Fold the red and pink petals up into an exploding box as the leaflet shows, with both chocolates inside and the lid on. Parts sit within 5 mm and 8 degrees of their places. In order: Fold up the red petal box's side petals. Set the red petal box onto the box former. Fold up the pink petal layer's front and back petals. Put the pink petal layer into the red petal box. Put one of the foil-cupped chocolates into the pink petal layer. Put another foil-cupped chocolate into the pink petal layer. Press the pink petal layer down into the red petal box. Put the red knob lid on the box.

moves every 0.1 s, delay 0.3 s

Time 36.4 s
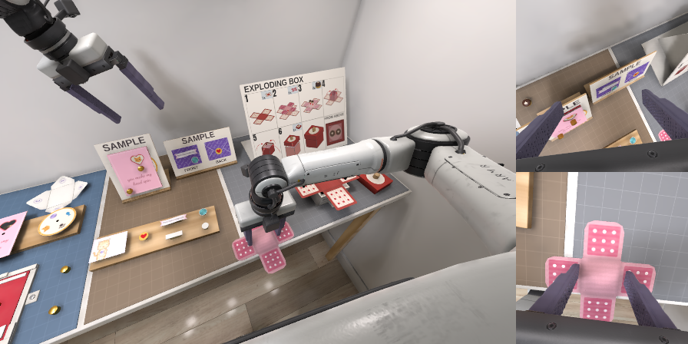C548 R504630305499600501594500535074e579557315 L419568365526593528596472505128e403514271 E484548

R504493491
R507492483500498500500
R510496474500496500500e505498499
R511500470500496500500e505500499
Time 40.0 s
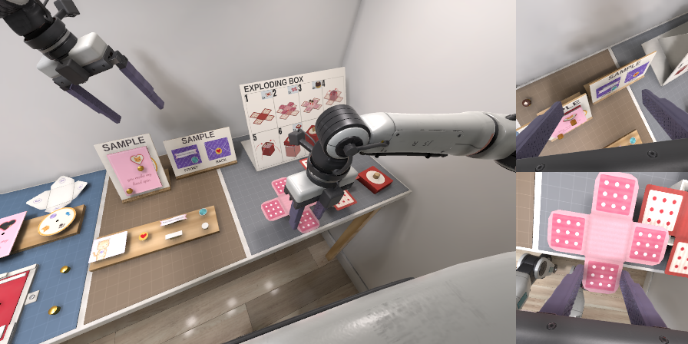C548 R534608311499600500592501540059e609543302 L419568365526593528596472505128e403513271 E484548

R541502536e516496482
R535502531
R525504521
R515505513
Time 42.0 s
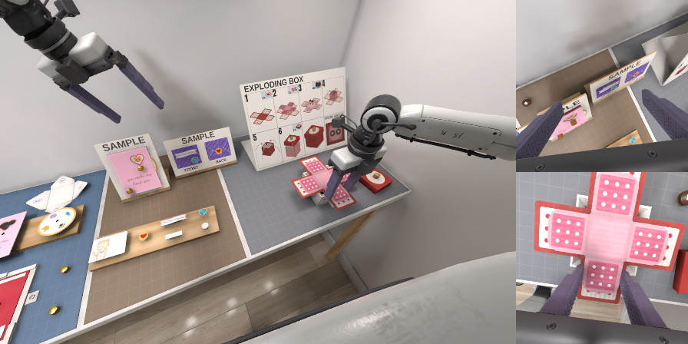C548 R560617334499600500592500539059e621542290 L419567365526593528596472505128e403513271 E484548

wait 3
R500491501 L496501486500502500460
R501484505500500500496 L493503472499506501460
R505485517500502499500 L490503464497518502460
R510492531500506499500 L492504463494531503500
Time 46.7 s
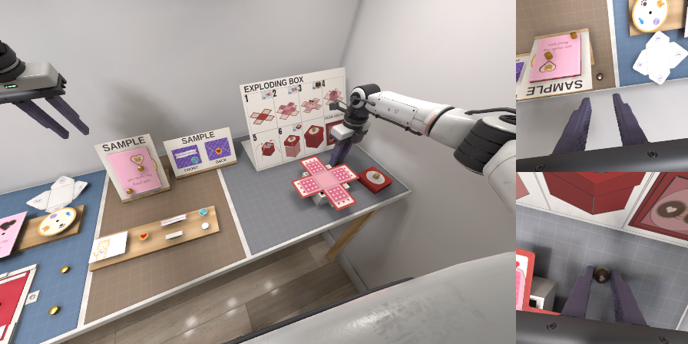C548 R575630379500600501588500547029e598549309 L377576354491597522407500462036e392518264 E484548

hold
R500500500500500500497
R500500500
hold
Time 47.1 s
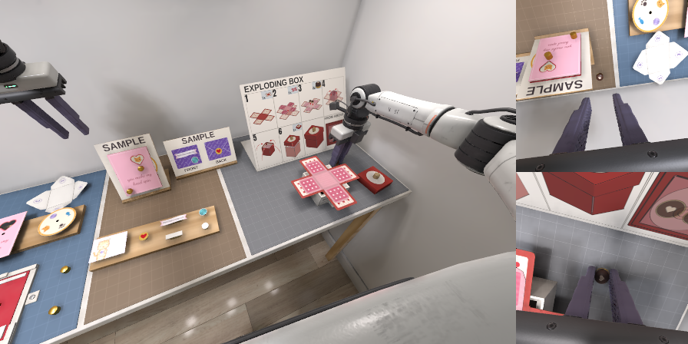C548 R575630379500600501588500547023e598549309 L377576354491597522407500462036e392518264 E484548

R500500500500500500496
R500500500500500500508
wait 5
R500486500
R501471499
R505458493
R510454484
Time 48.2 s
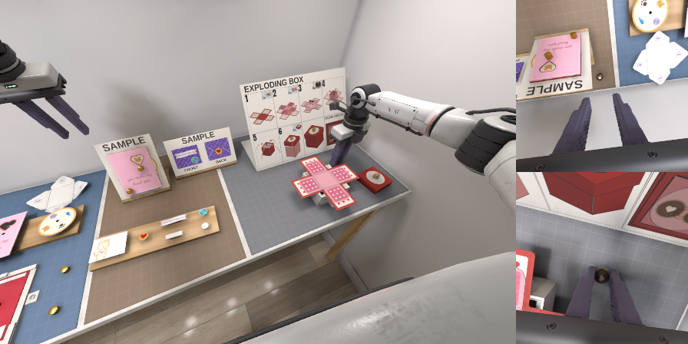C548 R575626379500600501588500547023e599548308 L377576353491597522407500462036e392518264 E484548

R520463470
R528478459499501500500
R533492452
R533500451
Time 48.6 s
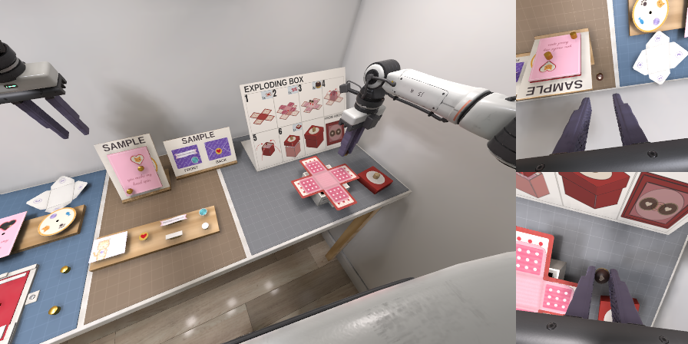C548 R580610372500600501588499547023e609541302 L377576354491597522407500462036e392518264 E484548

R531504453
R527504459
R521503468
R515502479
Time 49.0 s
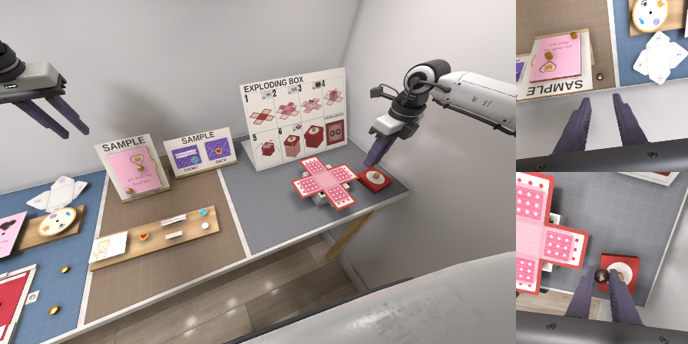C548 R595609350500600501589499546023e626539283 L377576354491597522407500462036e392518264 E484548

R507501489
hold
R500500500
hold
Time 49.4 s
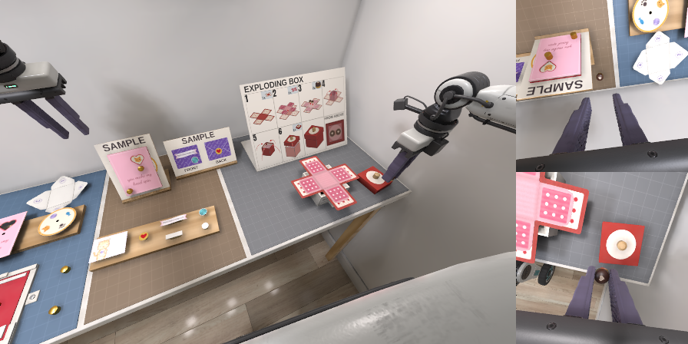C548 R601609342500600501589500546023e631537273 L377576354491597522407500462036e392518264 E484548

hold
R499500501 L499500499
B500500498
R499500500 L498500498 B501500496
R499500500 L498500497 B501500494
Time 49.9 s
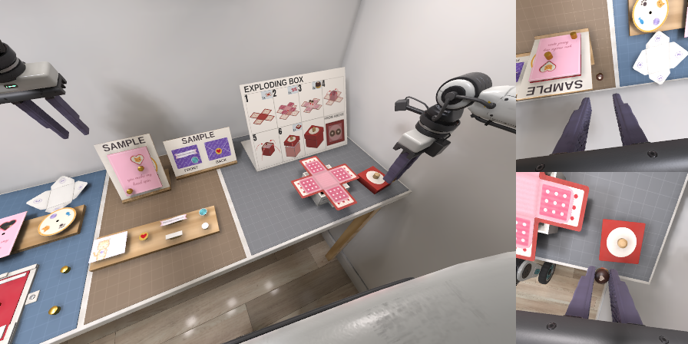C548 R601609342500600500589500546023e631537273 L377576353491597522407500462036e392518264 E484548

R497500501 L497500496 B501500493
R495500502500499500500 L496500494500499500500 B501500492
R494500503500498500500 L494499492500498500500 B502500491
R494500504 L492500491500498500500 B502500490
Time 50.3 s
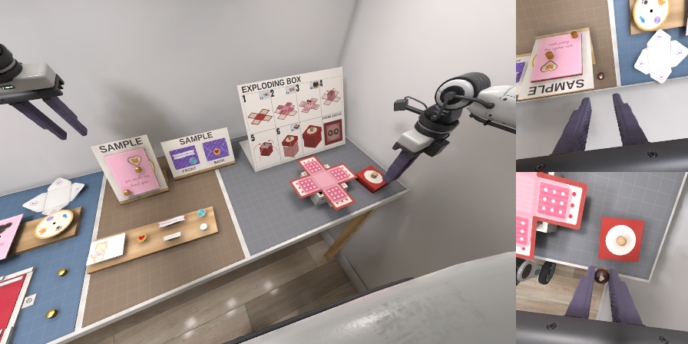C548 R600609343500600500589500546023e630537274 L375576352491597522408500462036e390518262 E484548

R493500504500498500500 L492500490500498500500 B502500488
R491500504500498500500 L491500488500498500500 B502500486
R490500505500498500500 L491500487500498500500 B503500485
R489500506500497500500 L489500486500498500500 B503500484
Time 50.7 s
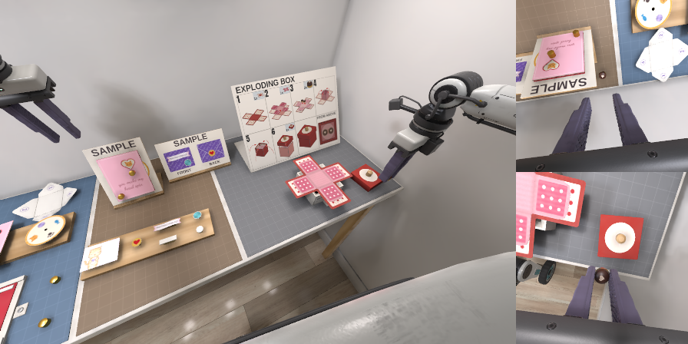C548 R597609344500600500587500549023e629538277 L372576348490597522409500459036e387518258 E484548

R488500507500497500500 L487500484500497500500 B503500483
R487500507500497500500 L487500482500497500500 B503500482
R485500507500497500500 L487500480499497500500 B503500481
R484500507500497500500 L486500479499496500500 B503500481
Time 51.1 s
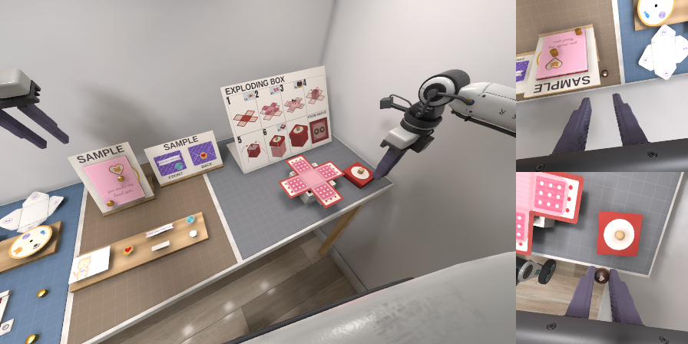C548 R592609346500600500586500552023e628538280 L368576342489597522410500456036e382518252 E484548

R484500507500496500500 L485500478500496500500 B504500480
R483500507500496500500e492498513 L484500477500496500500 B504500478
R482500507500496500500 L485500477500496500500 B504500477
R481500507501496501500 L485500476500496500500 B504500477
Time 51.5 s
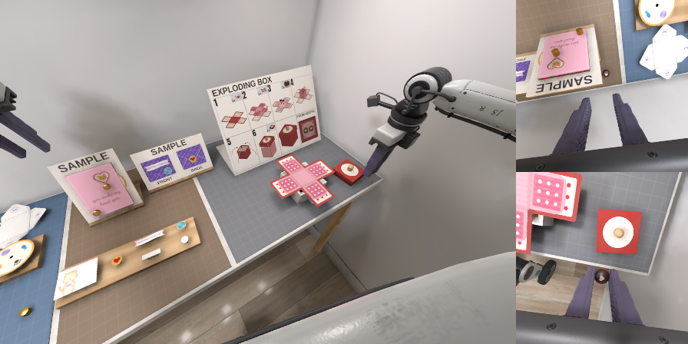C548 R585609350500600500582500557023e624540286 L361576332488597521413500451036e376518243 E484548

R481500507500496500500 L484500473500496500500 B504500477
R479500508500495500500 L484500472499496499500 B504500477
R478500508500495500500 L484501472499495499500 B504500476
R478500507500495500500 L484500472500495500500e493501474 B504499476
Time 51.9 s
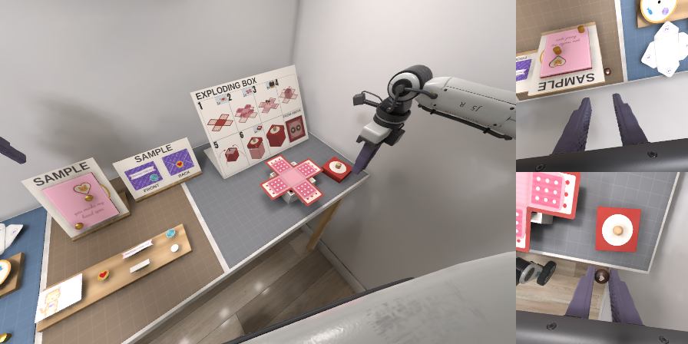C548 R576609353500600500579500562023e620540292 L354576320486597521416500445036e372519232 E484548

R479500506500496500500 L485500470500495500500 B504499475
R478500506500496500500 L486500470500495500500 B504500475
R477500506500495500500 L485500469499496500500 B504500475
R476500506501495500500 L485500469499496500500 B504500476
